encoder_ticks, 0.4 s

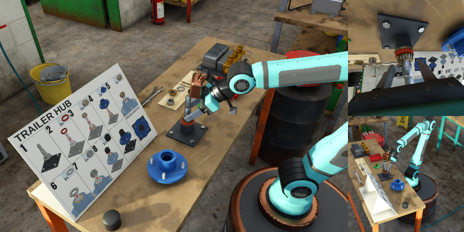R joints -46 -29 131 0 32 -1, 381 329 961, 50 52 -69, -72 69 0, 61. Base. Camera -230 868 1644, 60 -46 -65, -61 -79 -1
1528,1717,3535,2053,2414,2041,61,0,0,2048

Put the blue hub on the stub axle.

1444,1662,3500,1958,2528,2174,78,0,0,2048
